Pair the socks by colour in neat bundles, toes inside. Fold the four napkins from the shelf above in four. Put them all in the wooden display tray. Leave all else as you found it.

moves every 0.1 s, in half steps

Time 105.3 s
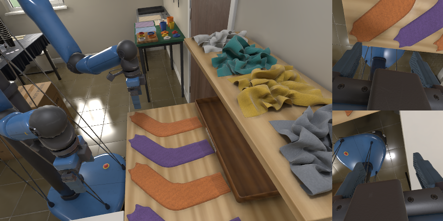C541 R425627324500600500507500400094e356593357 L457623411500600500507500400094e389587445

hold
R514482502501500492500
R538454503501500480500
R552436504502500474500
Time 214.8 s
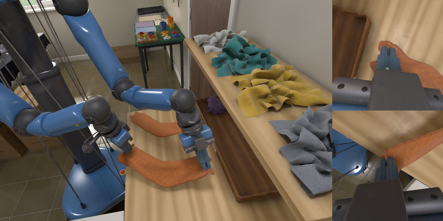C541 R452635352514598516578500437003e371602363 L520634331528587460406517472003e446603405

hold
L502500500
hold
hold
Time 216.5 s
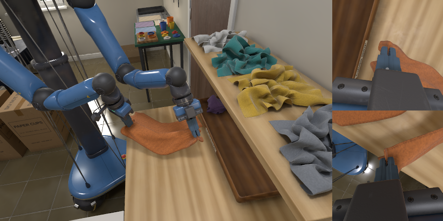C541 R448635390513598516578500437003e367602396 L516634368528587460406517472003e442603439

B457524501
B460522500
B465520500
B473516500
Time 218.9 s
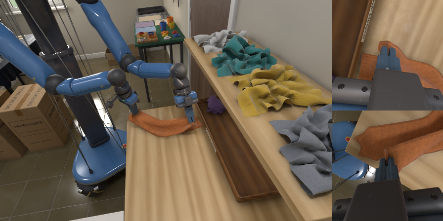C541 R448649422513598516578500437003e362604427 L516648399520589459405509472003e440604471

R503532521 L501534522499500506500
R503534521 L503534523499500506500
R503532523 L503532523499500504500
R503528523 L501530522499500504500
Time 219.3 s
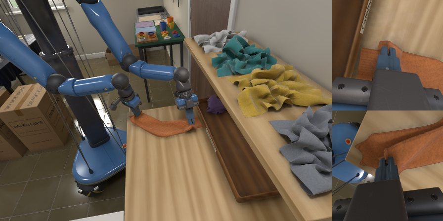C541 R449657428513598516578500437003e362604429 L516657404516590459404504472003e441605473

R503526523 L503526523499500506500
R504526525 L502526525499500506500
R504524525 L502524525499500506500
R504518517 L501520518
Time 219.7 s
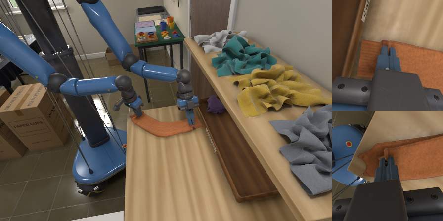C541 R450663433513598516578500437003e362604431 L517662410512590458404500472003e442605475

R503512510 L503512510
R501512508 L501512508
R501510508 L501510508
R499506506 L501506506
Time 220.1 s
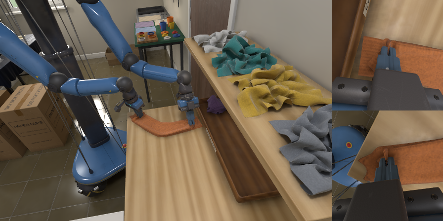C541 R450666434513598516578500437003e363604432 L518665411512590458404500472003e442605476

hold
hold
hold
hold
R495500503500502500512 L504500501500500500512
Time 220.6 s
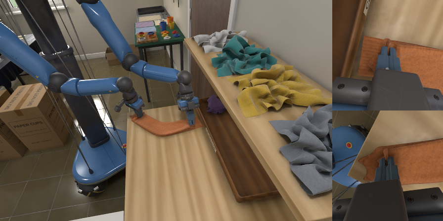C541 R450666435513598516578500437003e362604432 L518665412512590458404500472003e442605476

R493500507500502500522 L508502503500500500522
R491500507 L510502503
R491500507500498500533 L512502504500500500528
R491500507 L512500504
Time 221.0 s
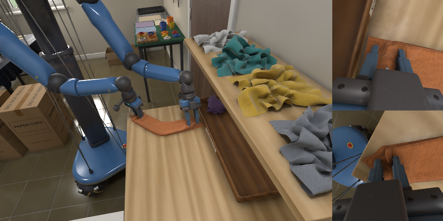C541 R448666436514598516578500437029e360605433 L520665412512590458404500472036e443604476

R491500507500500500524 L510496503
R491500507 L502482502
R491500507 L494468499
R493500505 L490460499
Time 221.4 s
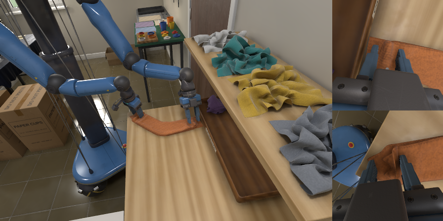C541 R446666437514598516578500437046e358606433 L520662412512590458404500472036e443604476

L490462503502502500500
L481472519504508501500
L474484537508516501503
L471488546510522501500
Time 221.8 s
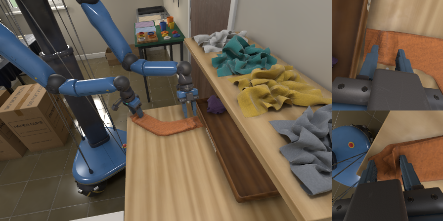C541 R446666438514598516578500437046e358607433 L516655418509592461402501480036e441606478

L471488548512522502504
L471488548512522502500
L471488546512522502506
L471488546512520502500
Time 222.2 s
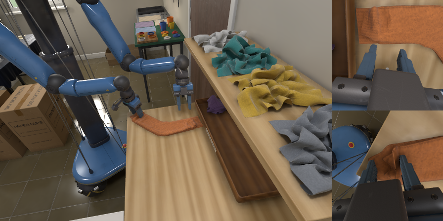C541 R446666438514598516578500437046e358607433 L509652429502595468400501497042e438609482

L471488546510520501500
L471490548510522501500
L475490545510520501500
L484494526508512501500
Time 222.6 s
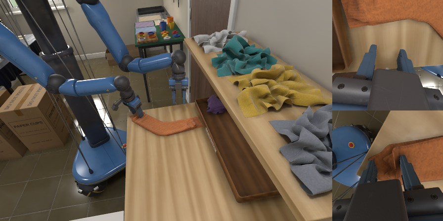C541 R446666438514598516578500437046e358607433 L503650439497597475401500512042e434611485

L495496507
hold
hold
R505500497497500495500 L500500500
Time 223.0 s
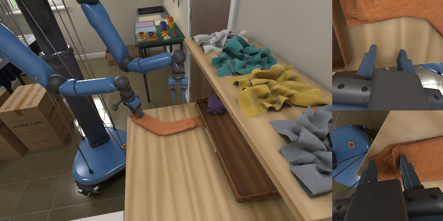C541 R446666437514598516578499437046e358607433 L503650439497597476401500513042e434611485

R507500495493500491500
R502504498495500493500
R500508500496500497494
R502506498
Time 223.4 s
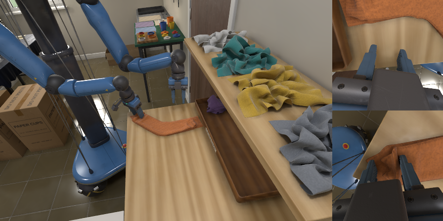C541 R447667437518598512578494437046e357607434 L503650439497597476401500512042e434611485

R505504497500500500487
R505504495
R505504495500500500481
R505502497
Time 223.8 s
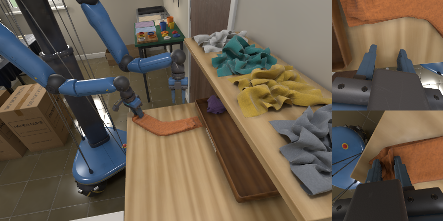C541 R448667436518598512578494437027e358607434 L503650439497597476401500512042e434611485

R503502496500500500493
R505502495
R505502497500500500494
R505502497
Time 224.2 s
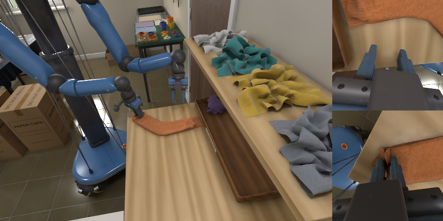C541 R449667435518598512578493437014e359606434 L503650439497597476401500512042e434611485

R503502496502500500493
R503502496502500500493
hold
hold
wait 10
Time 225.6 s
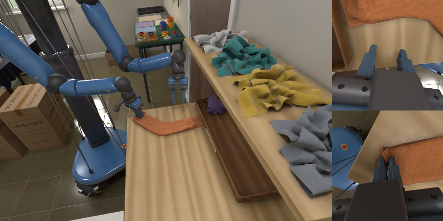C541 R450666435518598513578494437007e359606433 L503650439497597476401500512042e434611485

R503488496
R505472495498500500500
R511464492
R516464488498500498500
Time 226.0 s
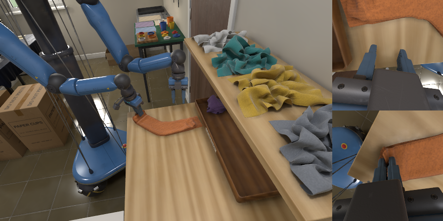C541 R451662434518598512577493437007e360605433 L503650439497597476401500512042e434611485

R518466484
R521470481
R527474478
R530478476498500498500
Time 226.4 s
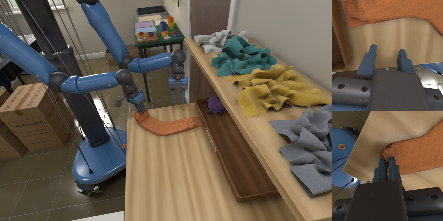C541 R456655430519597512577492437007e365602431 L503650439497597476401500512042e434611485

R532482476
R532488474
R534492473498500498500
R534498473
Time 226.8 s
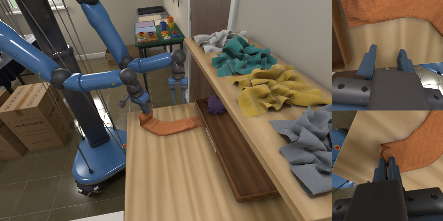C541 R463652424521597510577490437007e372597428 L503650439497597476401500512042e434611485

R532502474
R530508476498500498500
R527514478
R523518481
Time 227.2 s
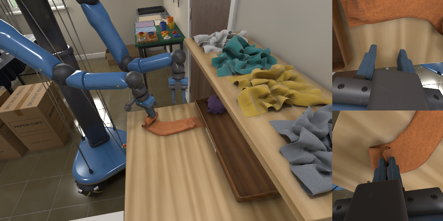C541 R470654418521597510577489438007e379590426 L503650439497597476401500512042e434611485

R520522485498500498500
R516526486
R512528490498500498500
R507528493498500498517
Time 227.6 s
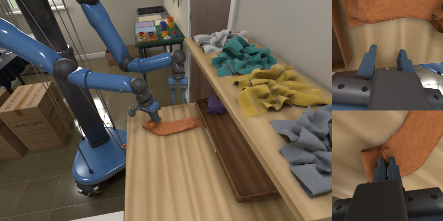C541 R474660415522597509577488438007e384584424 L503650439497597476401500512042e434611485

R505522495
R507510495500500500524
R505502497
R502500498498500500531
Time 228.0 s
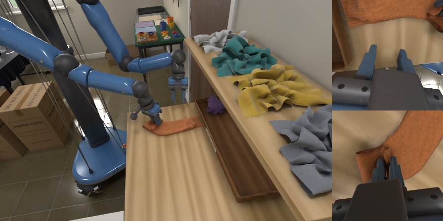C541 R475663414523597509577488438018e388579423 L503650439497597476401500512042e434611485

R500500498
R502496498500500500508
R500476502
R495456503500500500503
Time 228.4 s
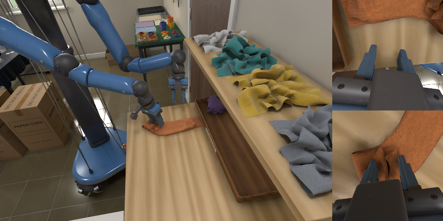C541 R476661414523597508577487438041e387581423 L503650439497597476401500512042e434611485

R491448505
R490448503502502500500
R472464482504512501500
R456482455504520501500
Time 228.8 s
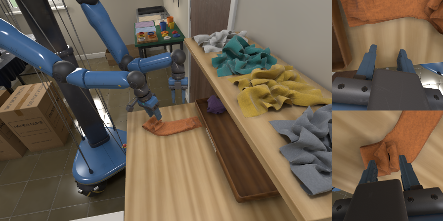C541 R472651413523597508575488435044e380589423 L503650439497597476401500512042e434611485

R450492444506524501500
R448492444508526501500
R447492446506524503500
R449492446506524503500
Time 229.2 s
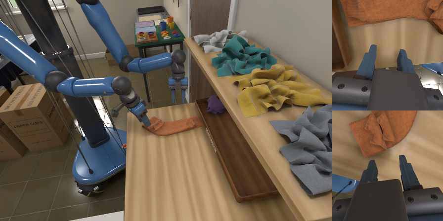C541 R461649400524597508561492421044e370597419 L503650439497597476401500512042e434611485

R451490446506524503500
R449490446506524501500
R449492446506524501500
R450492444506524503500
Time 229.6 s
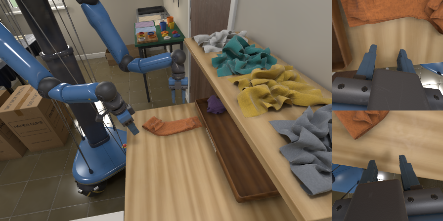C541 R449647388525597508545496411044e362601415 L503650439497597476401500512042e434611485

R450490444506524503500
R451492450506524503500
R472494470504514501500
R491498491
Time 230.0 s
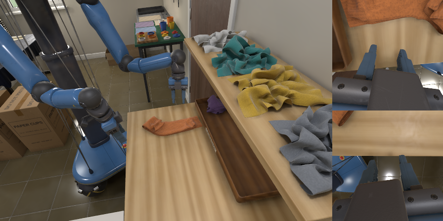C541 R440645378525596509531500405044e357604412 L503650439497597476401500512042e434611485

hold
hold
hold
L473500488503508494500
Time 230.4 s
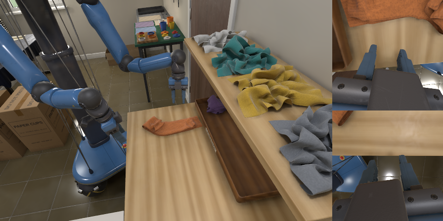C541 R440645378525596509531500405044e357604412 L503650439497597476401500512042e434611485

L449502476506518489500
L439502473508522487500
L441502473508522487500
L441502473506520487500
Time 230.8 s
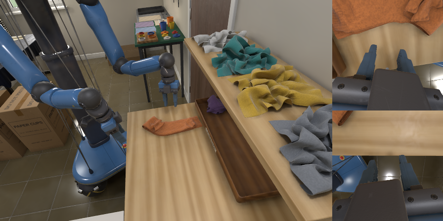C541 R440645378525596509531500405044e357604412 L491650433503598482404508527042e424614485

L443502474506520487497
L443502474508522489497
L441502473508522489500
L442502471506522487500
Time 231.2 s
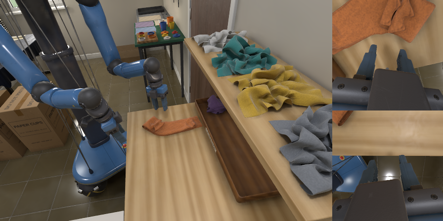C541 R440645378525597508531500405044e357604412 L480651428509599485410514541042e416616487

L445504472506520489500
L456514480505518493500
L472524486503514496500
L478528487502512498500
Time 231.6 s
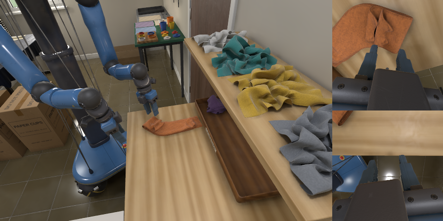C541 R440645378525596508531500405044e357604412 L468654422515598488419519556039e411617489

L480528487500514498500
L480528487500514500500
L479526489502512500500
L487522494
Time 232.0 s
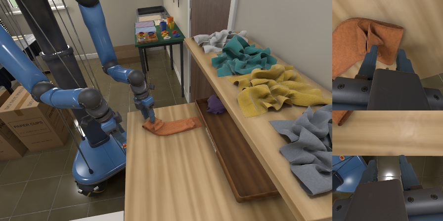C541 R440645378525596508531500405044e357604412 L464660419514598488425519564039e409617490

L494520497500502500500
L500516500
L500516502
L500516500
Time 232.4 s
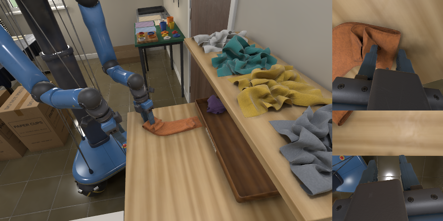C541 R440645378525596508531500405044e357604412 L463665419514598488426519564039e408617491

L500516500500500500494
L502510498
L504502499500500500488
L502502498
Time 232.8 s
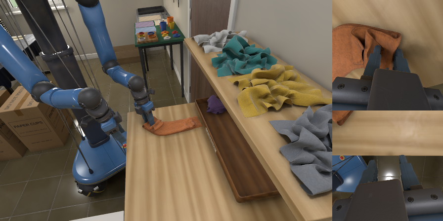C541 R440645378525596508531500405044e357604412 L464666419514598487426519564027e409617490

L502502498500500500493
L502502498
L502504498500500500493
R500500500 L502504498
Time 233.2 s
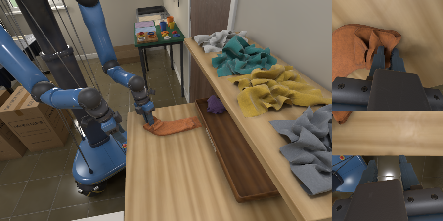C541 R440645378525596508531500405044e357604412 L464666418515598487426520564014e409617490

L502504498
L502504498502500500493
L502504500502500500493
hold
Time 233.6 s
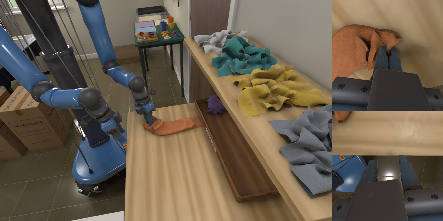C541 R440645378525596508531500405044e357604412 L465666418515598487426519564007e409617489

L500504500
hold
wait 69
L502494500501492508500
L504486501500484516500
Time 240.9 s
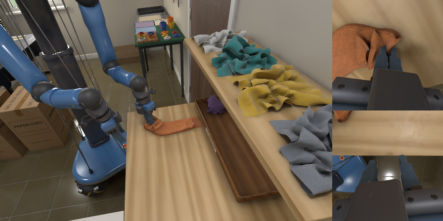C541 R440645378525596508531500405044e357604412 L465665418511599488423516561007e410617489

L508482497502482516500
L510478497502480516500
L513476496499480518500
L517478496500482516500
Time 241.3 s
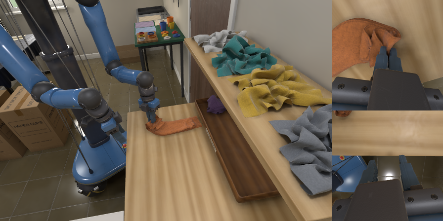C541 R440645378525596508531500405044e357604412 L468661417500599489413505549007e415615484

L521480497502482516500
L523480495502482516500
L525482494500482516500
L527484494500480516500
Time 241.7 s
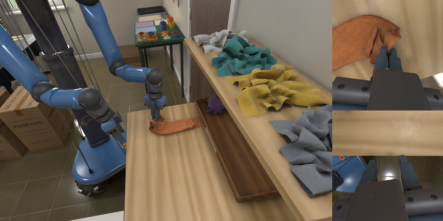C541 R440645378525596508531500405044e357604412 L473657416489599489407494536007e423613478

L527484494500480516500
L529486492500482516500
L529490492502482516500
L529492492500482516500
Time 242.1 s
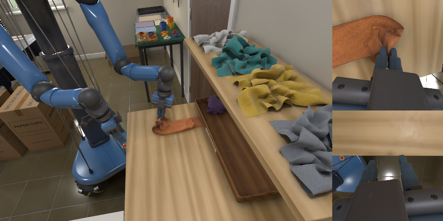C541 R440645378525596508531500405044e357604412 L480654414478597487404481523007e431609474

L531494492500480516500
L531496494500480516500
L527500494500482516500
L527502494500482516500
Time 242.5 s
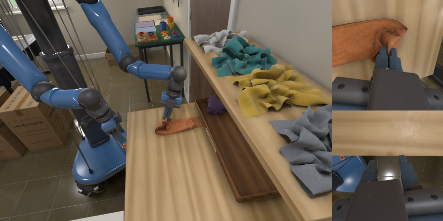C541 R440645378525596508531500405044e357604412 L486654413468593483405469509007e440604471

L525504494500482516500
L523506493500482516500
L521510495502480516500
L519512497502480516500
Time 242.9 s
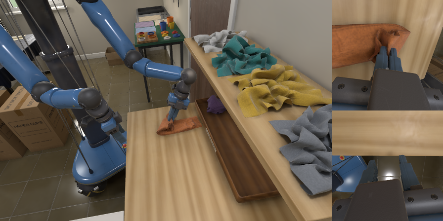C541 R440645378525596508531500405044e357604412 L491656411459588478410457495007e448599468

L514512498500482516500
L510514497500482516500
L506516499500480516500
L506516499500482514515
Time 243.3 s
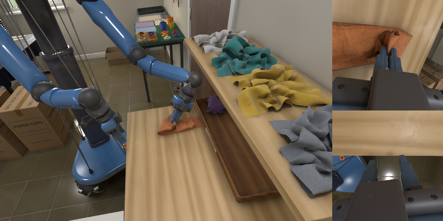C541 R440645378525596508531500405044e357604412 L493659411451583471418446482007e454594468

L506512501501490508500
L510506501500496502521
L508504501
L506500501500500500523
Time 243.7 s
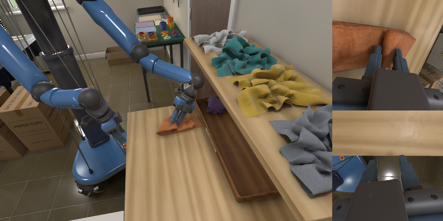C541 R440645378525596508531500405044e357604412 L495661411451581470420444480025e458591467

L504498503
L504496503
L509486505
L515474508
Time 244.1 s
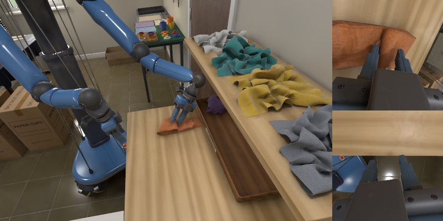C541 R440645378525596509531500405044e357604412 L497659412450581470420444480034e459590467

L517468511
L519470511500500498500
L525484510504502488500
L531498507507502481503
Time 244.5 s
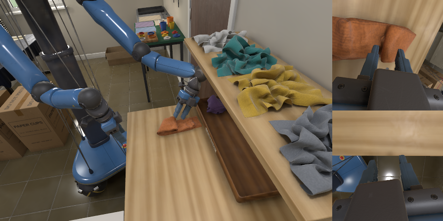C541 R440645378525596508531500405044e357604412 L502654414455585472417449479034e460590468

L532506503509502477500
L534506503509502477505
L534506505509500477500
L536504505510500475506
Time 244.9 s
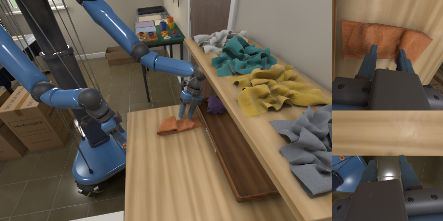C541 R440645378525596509531500405044e357604412 L510655415471593478409466477041e459590467

L534504505510502475500
L534504503510502475500
L534504505509502477500
L532504505509500479500
